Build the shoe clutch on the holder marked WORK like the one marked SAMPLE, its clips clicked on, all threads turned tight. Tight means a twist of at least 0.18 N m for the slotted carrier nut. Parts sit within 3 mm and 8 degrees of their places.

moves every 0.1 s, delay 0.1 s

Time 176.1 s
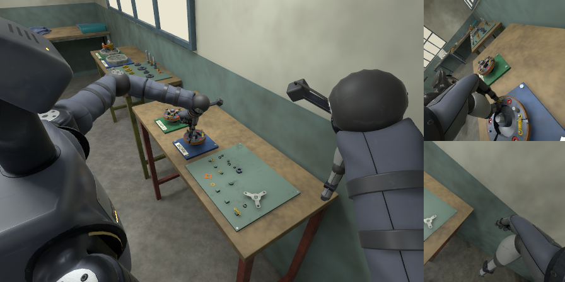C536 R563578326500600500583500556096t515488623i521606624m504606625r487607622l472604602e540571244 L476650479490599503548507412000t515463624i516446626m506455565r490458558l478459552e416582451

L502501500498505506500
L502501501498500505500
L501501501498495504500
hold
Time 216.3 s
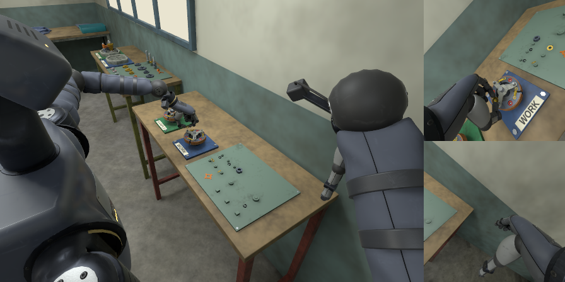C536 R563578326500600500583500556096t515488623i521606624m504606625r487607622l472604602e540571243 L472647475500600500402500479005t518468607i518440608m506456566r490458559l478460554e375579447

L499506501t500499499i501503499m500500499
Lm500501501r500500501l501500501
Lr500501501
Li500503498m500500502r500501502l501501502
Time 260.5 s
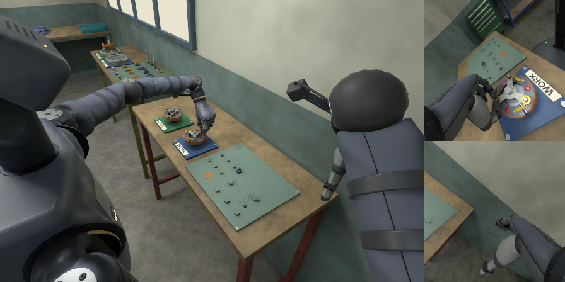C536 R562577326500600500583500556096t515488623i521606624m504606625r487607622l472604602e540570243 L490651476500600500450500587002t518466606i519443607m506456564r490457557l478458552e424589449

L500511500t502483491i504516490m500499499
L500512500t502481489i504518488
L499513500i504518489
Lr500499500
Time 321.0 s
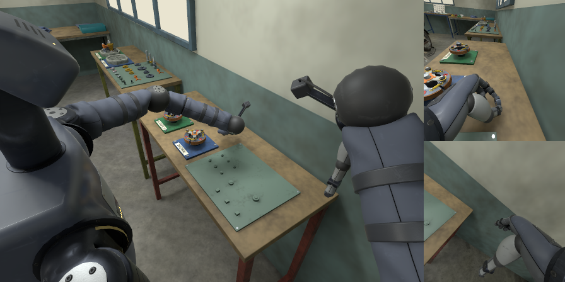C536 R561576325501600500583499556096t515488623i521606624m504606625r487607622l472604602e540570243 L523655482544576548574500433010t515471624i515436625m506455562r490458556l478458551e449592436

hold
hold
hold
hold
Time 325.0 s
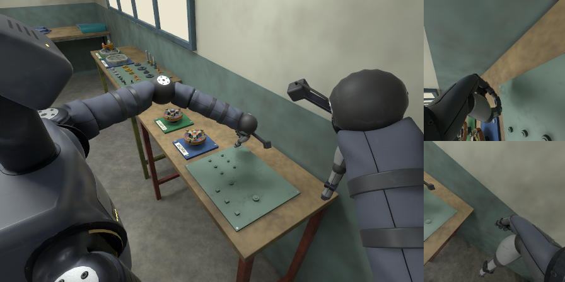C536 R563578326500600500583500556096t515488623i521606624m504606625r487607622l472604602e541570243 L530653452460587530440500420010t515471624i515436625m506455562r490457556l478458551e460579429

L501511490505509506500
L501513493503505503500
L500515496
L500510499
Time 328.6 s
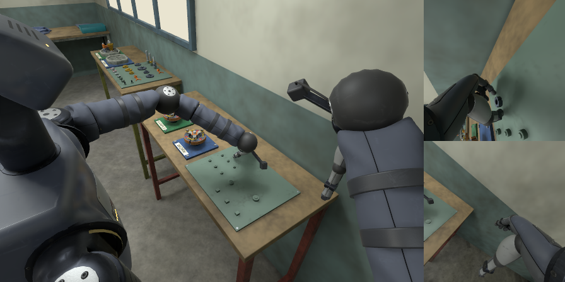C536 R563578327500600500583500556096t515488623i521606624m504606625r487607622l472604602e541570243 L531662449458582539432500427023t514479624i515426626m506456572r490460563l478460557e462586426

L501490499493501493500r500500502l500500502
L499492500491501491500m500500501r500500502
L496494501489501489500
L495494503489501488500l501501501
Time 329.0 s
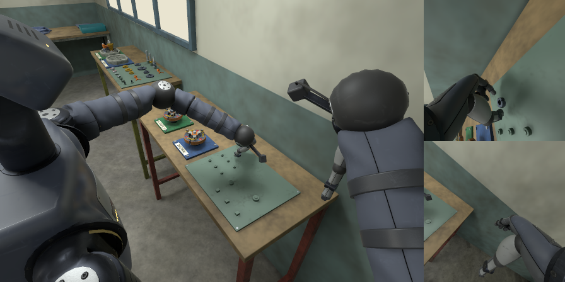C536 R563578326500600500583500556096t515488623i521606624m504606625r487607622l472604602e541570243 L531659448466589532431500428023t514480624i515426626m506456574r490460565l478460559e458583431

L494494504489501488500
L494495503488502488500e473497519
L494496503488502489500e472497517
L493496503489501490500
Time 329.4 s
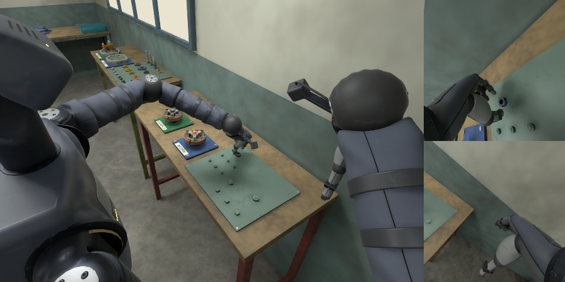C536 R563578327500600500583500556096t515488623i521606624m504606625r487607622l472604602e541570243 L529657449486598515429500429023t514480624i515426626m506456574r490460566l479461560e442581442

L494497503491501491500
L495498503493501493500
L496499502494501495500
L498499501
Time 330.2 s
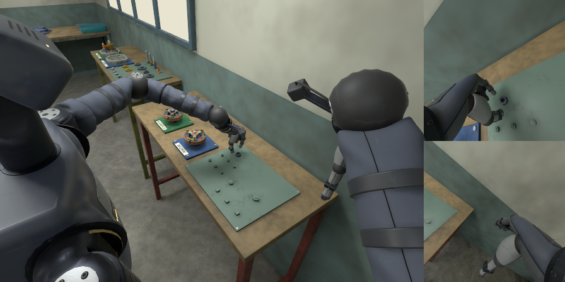C536 R563578326500600500583500556096t515488623i521606624m504606625r487607622l472604602e541570243 L527655450500600500428500431023t514480624i515426626m506456574r490460566l479461560e433582446

Lt500501500i500498500m500500501
Lt500508502i501491502m499499512
Lt500519501i504480501m498491532
Lt501527499i504476499m497463547
Lt501525497i506477497m500441538
Li506486497m502451519
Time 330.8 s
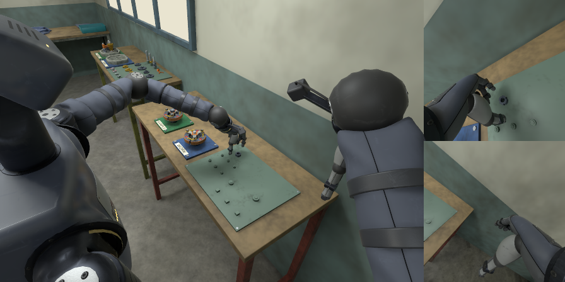C536 R563578327500600500583500556096t515488623i521606624m504606625r487607622l472604602e541570243 L527655450500600500428500431065t515501625i519404626m504438616r490460566l479461560e433582446

Lm503469503
Lm501488500
Lm500494500
hold
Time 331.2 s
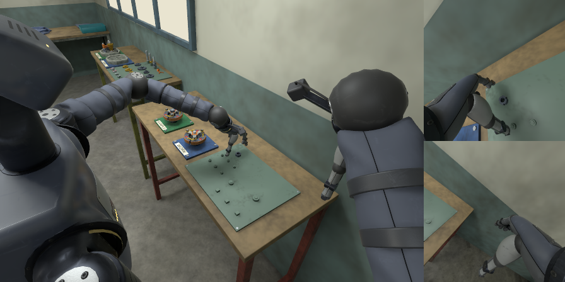C536 R563578327500600500583500556096t515488623i521606624m504606625r487607622l472604602e541570243 L527655450500600500428500431096t515512623i524398626m506395625r490460566l479461560e433582446

L500500500500496500500t500486502i500506500m500509500
L501500500500489500500t500483502i500510500m500512500
L501500499500481500500t500484501m500512500
L501500498500474500500t500489500i500509499m500511500e519500491
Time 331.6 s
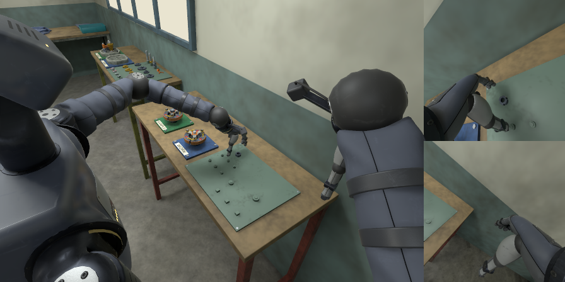C536 R563578327500600500583500556096t515488623i521606624m504606625r487607622l472604602e541570243 L527655450500600500433500425084t515502625i524404626m506401626r490460566l479461560e434583446

L502500498500470500500t500489500i500510500m500512500
L502500499500468500500t500486500i500511500m500512500
L502501498500467500500i500512500m500512500
L501500498500467500500t500497500i500510500m500511500e527504482
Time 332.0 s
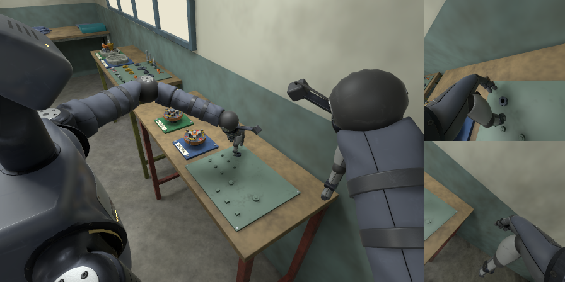C536 R563578326500600500583500556096t515488623i521606624m504606625r487607622l472604602e541570243 L528656449501600500477500403052t515485625i524418626m506417626r490460566l479461560e447585439

L502500498500467500500t500498500i500505500m500505500
L502499499500468501500t500501500i500501500m500501500
L501500498500470501500t500494499i500502499m500502499r500500499l500500499
L501500499500472500500t500498500i500501500m500502500r499500500l500499500
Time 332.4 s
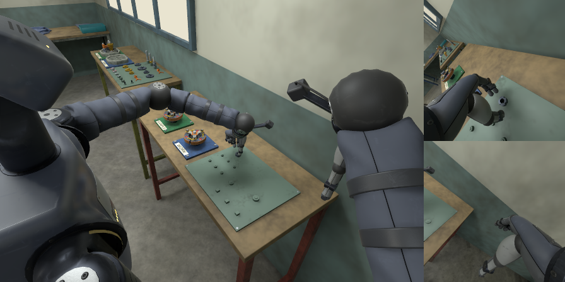C536 R563578326500600500583500556096t515488623i521606624m504606625r487607622l472604602e541570243 L529656448500600500521500402042t515482625i524425626m506424626r490460566l479461560e456587432

L501500499500476500500t500495499i500503499m500503499r500500499
L501500499500482500500t500501500i500499500m501500500r500500501l500500501
L501500499501488500500i500500501m501500500
Li500499500
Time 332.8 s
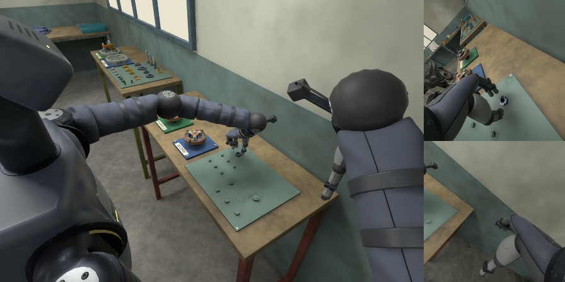C536 R563578326500600500583500556096t515488623i521606624m504606625r487607622l472604602e541570243 L529656448501600500556500417037t515478624i524427625m506426625r490460566l479461560e465591423

hold
Lm499500500
hold
hold
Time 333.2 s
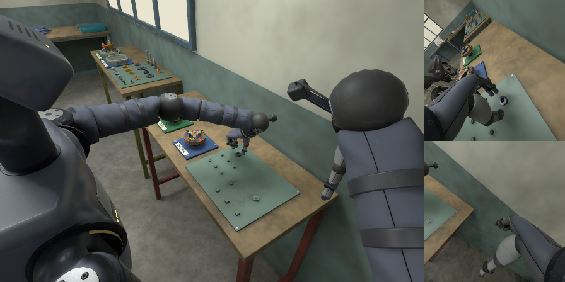C536 R563578327500600500583500556096t515488623i521606624m504606625r487607622l472604602e541570243 L529656448500600500558500418039t515480624i524426625m506426625r490460566l479461560e465591422

hold
hold
L499504504
L499509507
L500511506
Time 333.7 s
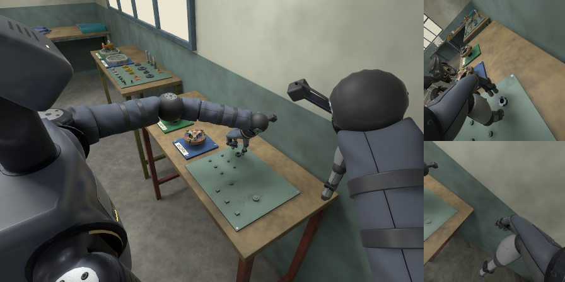C536 R563578326500600500583500556096t515488623i521606624m504606625r487607622l472604602e541570243 L529658449500600500558500418039t515480624i524426625m506426625r490460566l479461560e465592422

L500510504
L500508502499500500500e502501497
L500507500
L500505500
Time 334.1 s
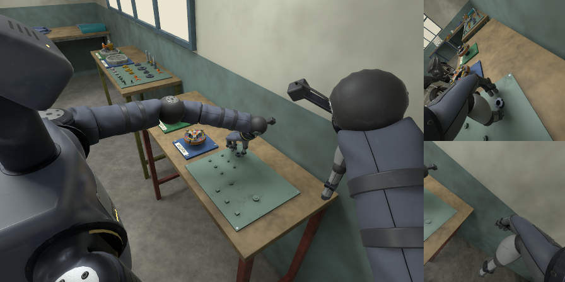C536 R563578327500600500583500556096t515488623i521606624m504606625r487607622l472604602e541570243 L529661450500600499558499418039t515480624i524426625m506426625r490460566l479461560e466593421

L500505500
hold
L500501500
Lt500496500i500503500m500504500
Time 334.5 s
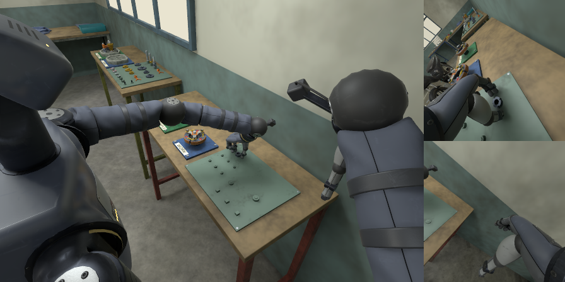C536 R563578327500600500583500556096t515488623i521606624m504606625r487607622l472604602e541570243 L529663450500600499558499418039t515480624i524426625m506426625r490460566l479461560e466594420

Lt500495500m500505500
Li500503500
Lt500496500i500503500m500505500
Lt500496500i500503500m500505500
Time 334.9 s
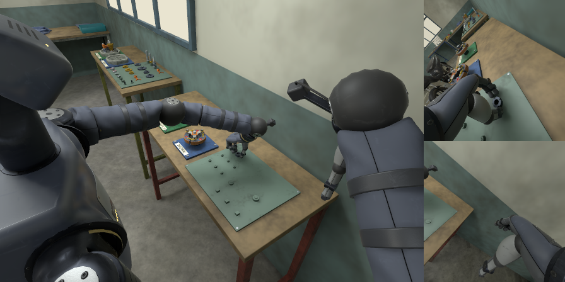C536 R563578326500600500583500556096t515488623i521606624m504606625r487607622l472604602e541570243 L529663450500600499558499418029t515475624i524430625m506431625r490460566l479461560e466594420

hold
Lt499496500i500503500m500505500
Lt499496500i500503501m500505500
Lt500501500m501500500
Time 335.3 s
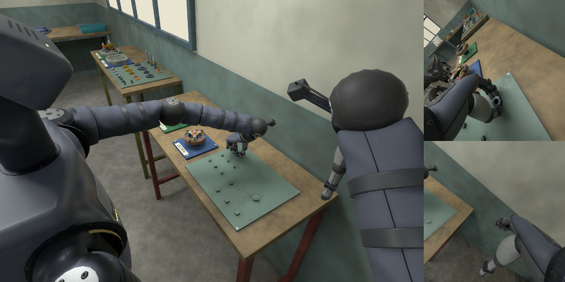C536 R563578326500600500583500556096t515488623i521606624m504606625r487607622l472604602e541570243 L529663450500600499558499418022t515472625i524433625m506436626r490460566l479461560e466594420

Lt500501500i500504501
Li500506500
Li500507500
Lt500497499i500503499m499501499
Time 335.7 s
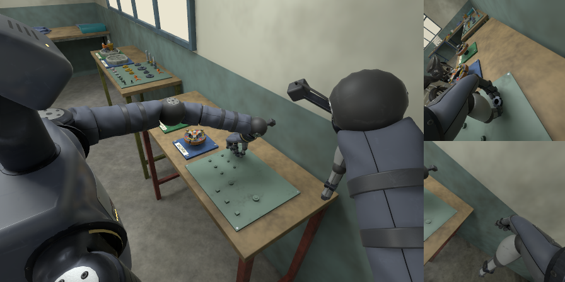C536 R563578327500600500583500556096t515488623i521606624m504606625r487607622l472604602e541570243 L529663450500600499558499418022t515473625i524437626m507435625r490460566l479461560e466594420

Lt501489497i499504498m499504498r500500498l500500498
Lt502481495i499507497m499508497r500500497
Lt502478493i498510496m500509497l501500497
Lt502483495i498510497m500507498r500500497l501499497
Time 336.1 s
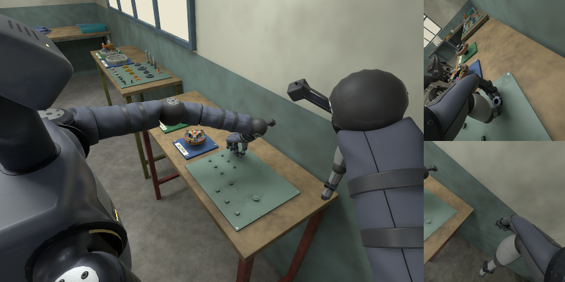C536 R563578327500600500583500556096t515488623i521606624m504606625r487607622l472604602e541570243 L529663450500600499558499418018t515470624i524437626m506437624r490460564l479461558e466594420

L499497500t501487496i498509497m500505498r500500497
L499495500r500500497l501500498
L500493500r500500497l500500498
L500492500l500500498
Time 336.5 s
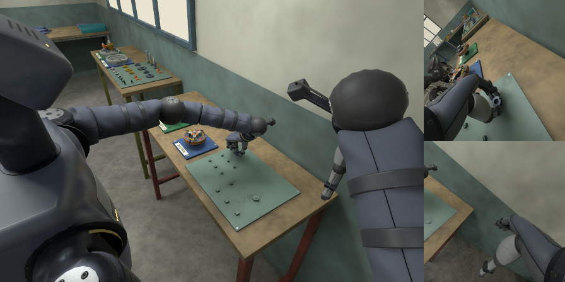C536 R563578327500600500583500556096t515488623i521606624m504606625r487607622l472604602e541570243 L529661450500600499558499418018t515471624i524437625m506437624r490460561l479460555e466593421

L500491500i499508498r500499497l500500498
L500491500
L500493500t502487497r500499498l500499498
L500496500
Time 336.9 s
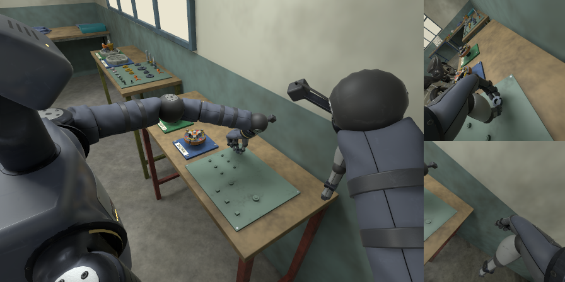C536 R563578326500600500583500556096t515488623i521606624m504606625r487607622l472604602e541570243 L529657450500600499558499418018t515471624i524437626m506437624r490459558l479460553e466591422

hold
Lr499499499l500499499
hold
hold
Lr500498499
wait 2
L497486501500496500500
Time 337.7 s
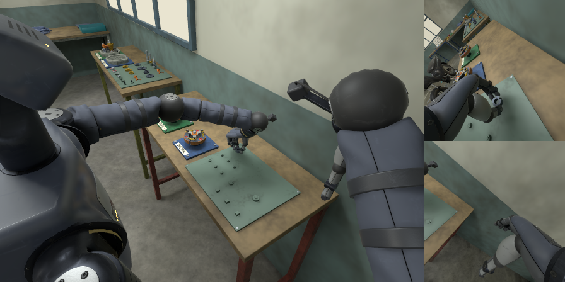C536 R563578327500600500583500556096t515488623i521606624m504606625r487607622l472604602e541570243 L529657450500600499558499418019t515471624i524437626m506437624r490457556l478458551e466591422

L491473504500491500500
L475470511500484500500
L458475517500478500500e475486529
L448478522500473500500t501486496i498509497e467482532
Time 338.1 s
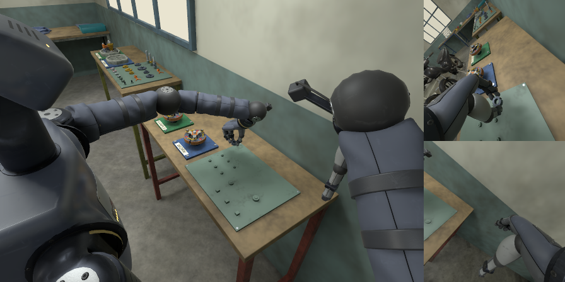C536 R563578326500600500583500556096t515488623i521606624m504606625r487607622l472604602e541570243 L519646454501600500575500433019t515471624i524437626m506437624r490457556l478458551e459586430

L444480524500470501500t501484495i498510497m500506498e467475529
Re499498499 L443484524500470501500t502482494i498511496m500507497e466472525
L444488523500472501500t502481494m500508497e465471521
L448494521499476501500i498512496e467476517
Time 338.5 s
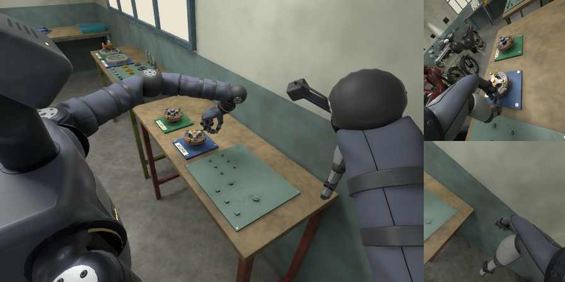C536 R563578327500600500583500556096t515488623i521606624m504606625r487607622l472604602e540570243 L498640463500600501594500466018t515470624i524437626m506437624r490457556l478458551e448577439

L456499519499481500500e471484514
Re501503501 L469508513499489500500t502484496i498510497m500506498e479496510
L482513507500495500500t502486496i498509497e489503506
L493510503t502487496m500505498
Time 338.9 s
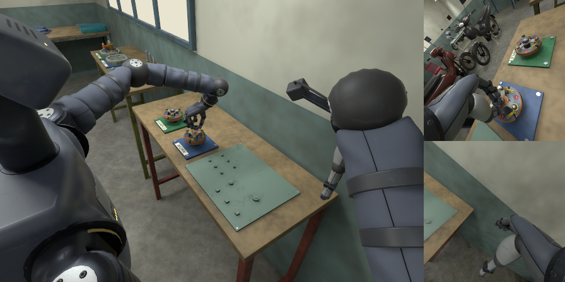C536 R562578327500600499583500556096t515488623i521606624m504606625r487607622l472604602e541570243 L481642470501600500599499489018t515471624i524437626m506437624r490457556l478458551e434571445

L498505501500500501500
hold
hold
hold
hold
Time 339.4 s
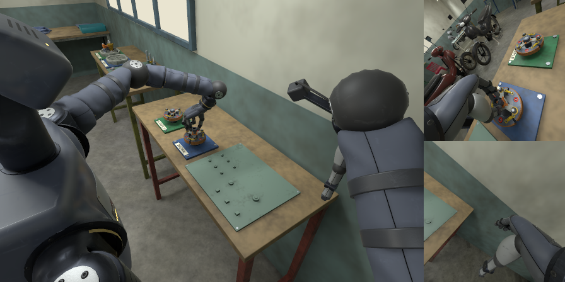C536 R563578326500600500583500556096t515488623i521606624m504606625r487607622l472604602e541570243 L480643470500600500599500489019t515471624i523438626m506437624r490457556l478458551e434572445

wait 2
L500501500
L500502500
L500503500
L500503500
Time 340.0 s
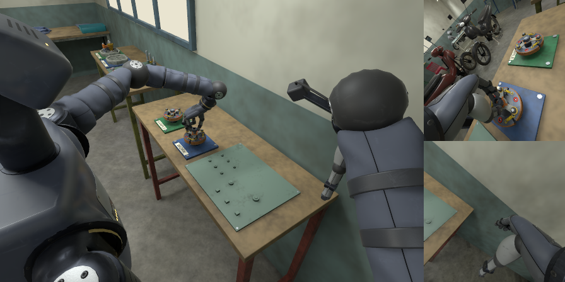C536 R563578327500600500583500556096t515488623i521606624m504606625r487607622l472604602e541570243 L480644470500600500599500489019t515471624i523438626m506437624r490457556l478458551e434572445

L500502500
L500502500
L500502500
L500502500
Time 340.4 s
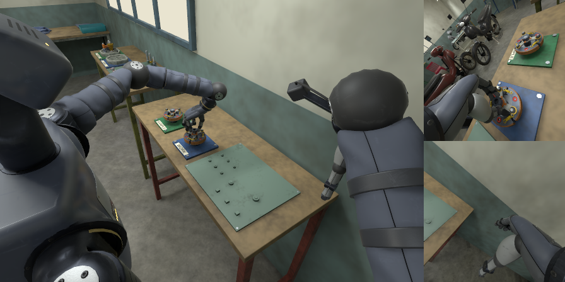C536 R563578327500600500583500556096t515488623i521606624m504606625r487607622l472604602e541570243 L481645470500600500599500489019t515471624i523438626m506437624r490457556l478458551e435573445

L500502500
hold
L500501500
Lt501486496m500506498
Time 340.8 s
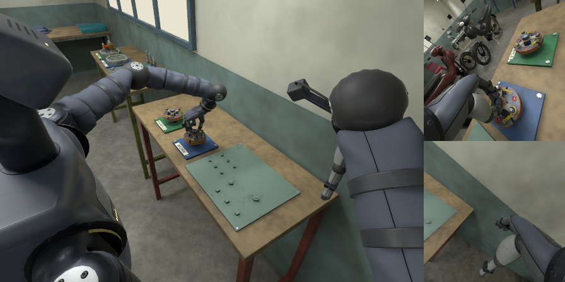C536 R563578326500600500583500556096t515488623i521606624m504606625r487607622l472604602e541570243 L480645470500600500599500489019t515471624i523438625m506437624r490457556l478458551e435573445

Li499508497m500505498
L500500500500504500500
L500500500500524500500t501487497i499508498
L500499501500546499500e477485507
L499499500500557499500m500506498
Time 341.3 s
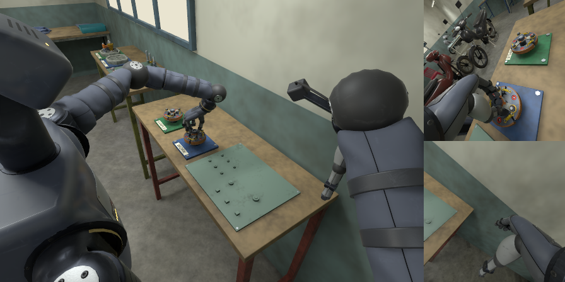C536 R563578327500600500583500556096t515488623i521606624m504606625r487607622l472604602e541570243 L481646470500600500594500465019t515471624i524437626m506437624r490457556l478458551e430570447

L499500500500559500500t502485496i498509497m500507498
L500500500500558500500t502483495i498510497
L500500500500558500500t502482494m500507497e448505509
L500500499500559500500
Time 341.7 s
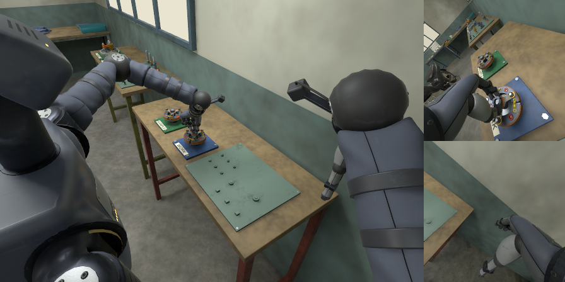C536 R563578327500600500583500556096t515488623i521606624m504606625r487607622l472604602e541570243 L480645470500600500532500405018t515471624i523438626m506438625r490457556l478458551e410568451

L500500500500558500500
L500500500500555500500i499511496
L499500499500553500500
L500500500500546499500
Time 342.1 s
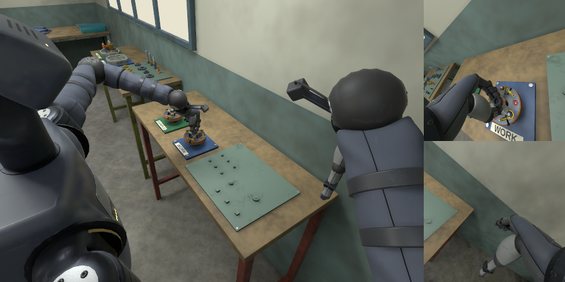C536 R563578327500600500583500556096t515488623i521606624m504606625r487607622l472604602e541570243 L480646470499600500450500414018t516470624i524437626m506437624r490457556l478458551e389572451

L500500500500538499500
L500500499499534500500
L500500499499532500500t501485496i498510497
L500500500500531500500t501483495i498511497
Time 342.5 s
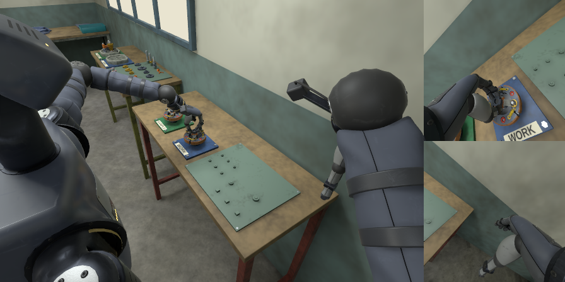C536 R563578327500600500583500556096t515488623i521606624m504606625r487607622l472604602e541570243 L480646470500600500411500455018t515470624i525437625m506437624r490457556l478458551e382574449

L499500500500531500500e501508501
L499500500500531500500t501486496i498509497m499506498e504513502
L499500500500533500500t501489497i498508497m500505498
L499500500500536500500
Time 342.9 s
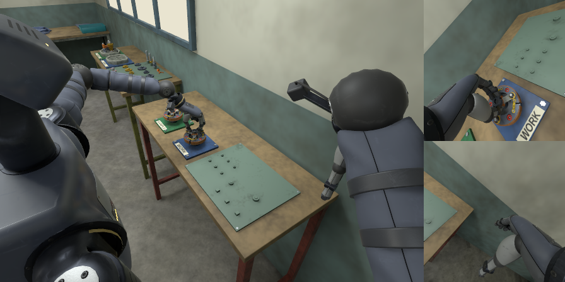C536 R563578326500600500583500556096t515488623i521606624m504606625r487607622l472604602e541570243 L480646471500600500400500500018t515470624i525437626m506437624r490457556l478458551e384578450

L500500500500539500500t501487496i498509497m500506498
L500500499500543500500t501488497
L500500499500550500500t501489497
L500500500500556500500e557506502
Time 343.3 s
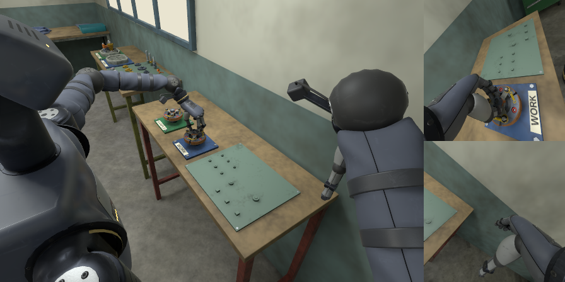C536 R563578327500600500583500556096t515488623i521606624m504606625r487607622l472604602e541570243 L480646471500600500418500558018t515470624i524437625m506437624r490457556l478458551e398582452

L500500500500559501500m500505498
L499500500501560501500t501486496m500506497
L499500500501560500500t501484495i498510497m500507497e562502487
L499500500500550500500t500490498i499506499m500504499
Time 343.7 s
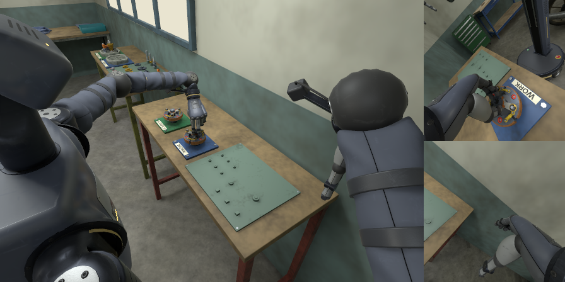C536 R563578327500600500583500556096t515488623i521606624m504606625r487607622l472604602e541570243 L481646470501600500493500600018t516471624i524437625m506438624r490457556l478458551e424584449

L499499500500527501500t500498500i500501500m500501500
Lt500501500i500499500m500498500
L499500501t500502500i500497500m500497500
Lt500503500i500496500m500496500
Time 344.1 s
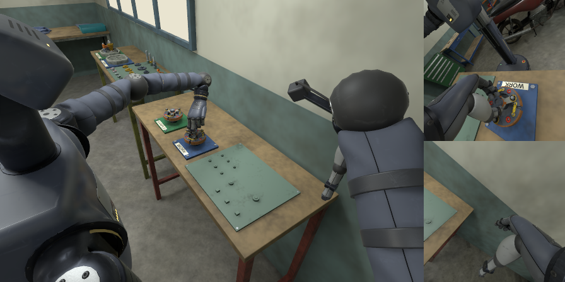C536 R563578327500600500583500556096t515488623i521606624m504606625r487607622l472604602e541570243 L481646470501600499527501596021t516473625i524437626m506437624r490457556l478458551e431584447

Lt500503500i500496500m500496500
Li500496499r500501501l500500501
Lt499501500i500497500r500502503
Lm500498501r500501503l501502505
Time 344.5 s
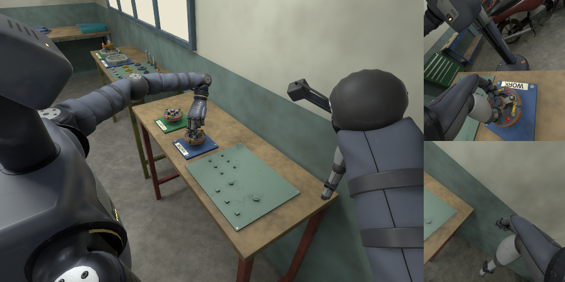C536 R563578327500600500583500556096t515488623i521606624m504606625r487607622l472604602e541570243 L481646470500600500527500596029t516476625i524432625m506432624r490457556l478458552e431584447

Lr500502506l500501503
Lr500500504l501502506
Lr500501503
Lr500500502l501501504
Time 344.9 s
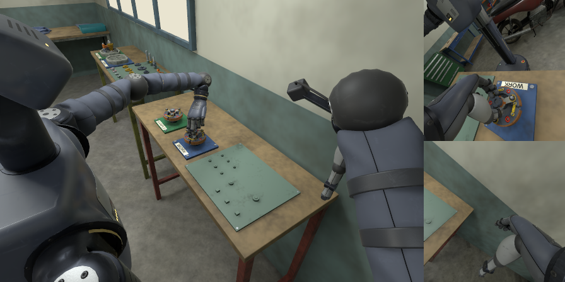C536 R563578327500600500583500556096t515488623i521606624m504606625r487607622l472604602e541570243 L480646470500600500527500596030t515476625i524430626m506431625r490459562l478460556e431584447

Lr500500502
Lr500500502
L500500500500497500500r500500502
L500500500499488500500
